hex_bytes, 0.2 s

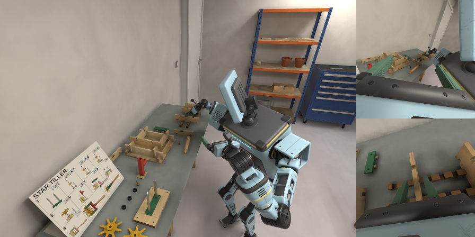R 73 846 1613, -72 66 23, 31 0 95, 40. L 168 520 758, -33 7 94, 94 3 33, 110. Base. Camera 927, -1 48 88, 100 1 0

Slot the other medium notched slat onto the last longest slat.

76380588A7ED7FB7FFA3F800800800800800800000800800800
